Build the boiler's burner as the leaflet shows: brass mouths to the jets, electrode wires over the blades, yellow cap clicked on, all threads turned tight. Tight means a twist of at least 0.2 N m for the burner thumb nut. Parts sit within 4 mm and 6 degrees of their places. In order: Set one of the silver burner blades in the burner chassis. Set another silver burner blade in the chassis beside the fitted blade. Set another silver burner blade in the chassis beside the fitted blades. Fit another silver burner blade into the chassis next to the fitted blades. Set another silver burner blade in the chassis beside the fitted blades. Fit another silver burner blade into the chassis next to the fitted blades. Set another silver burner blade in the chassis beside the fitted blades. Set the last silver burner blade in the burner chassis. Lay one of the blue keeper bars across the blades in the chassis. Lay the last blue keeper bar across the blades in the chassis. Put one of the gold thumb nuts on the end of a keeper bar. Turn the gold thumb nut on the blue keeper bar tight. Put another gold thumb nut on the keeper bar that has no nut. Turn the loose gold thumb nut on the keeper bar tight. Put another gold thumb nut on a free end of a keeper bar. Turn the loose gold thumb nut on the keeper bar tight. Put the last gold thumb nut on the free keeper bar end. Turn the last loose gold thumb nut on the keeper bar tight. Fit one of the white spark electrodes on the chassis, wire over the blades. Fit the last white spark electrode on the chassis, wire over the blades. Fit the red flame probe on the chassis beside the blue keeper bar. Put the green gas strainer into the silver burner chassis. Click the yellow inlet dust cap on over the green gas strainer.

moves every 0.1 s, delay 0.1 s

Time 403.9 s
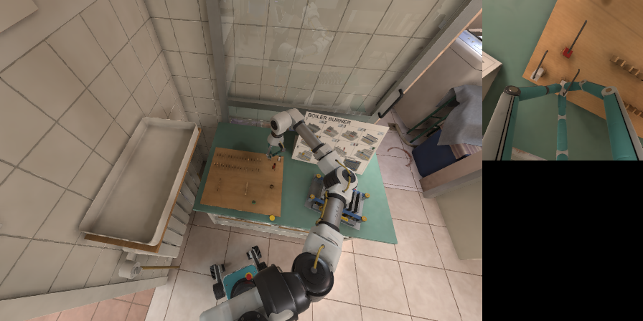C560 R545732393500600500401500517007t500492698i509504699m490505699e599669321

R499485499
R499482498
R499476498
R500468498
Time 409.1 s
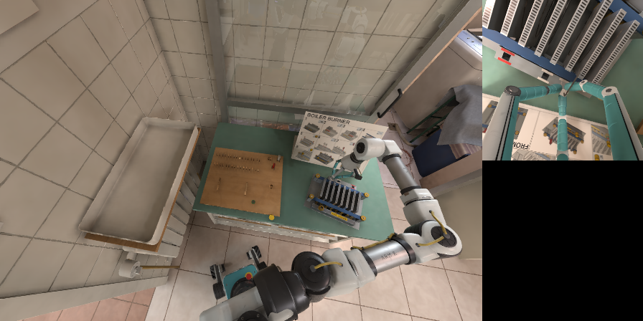C560 R627728355495600502411495545007t500493697i509505699m490506699e641649264

hold
R499498499
hold
Rt500508498i480493492m520493492
Rt500503499i493497498m507498498
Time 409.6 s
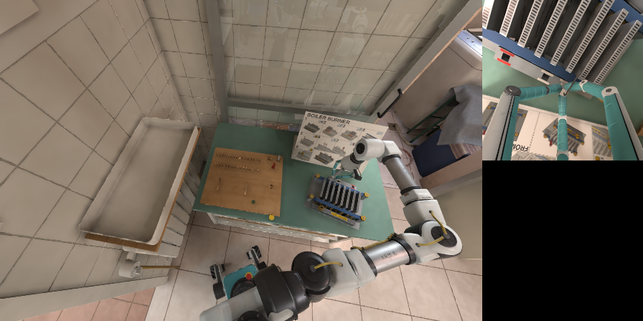C560 R628729355495600502411495545007t500493697i509505699m490506699e641648264

Rt500499500i501500500m499500500
Ri501501500m499501500
Rt500498500i501501500m499501500
Rt500498500i501501500m499501500
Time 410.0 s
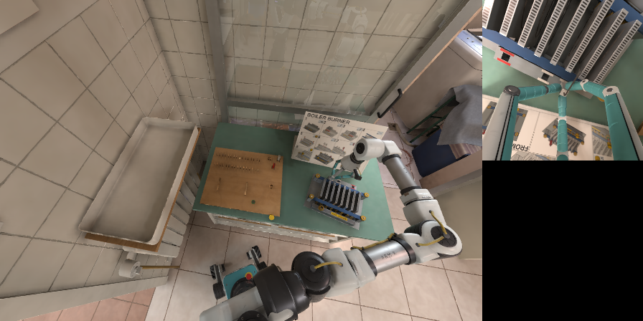C560 R628729355495600502411495545011t500491698i511506699m488507699e641648264

Rt500494500i504503500m496502500
Rt500493501i505503500m496502500
Rt500494501m497502500
Rt500496501
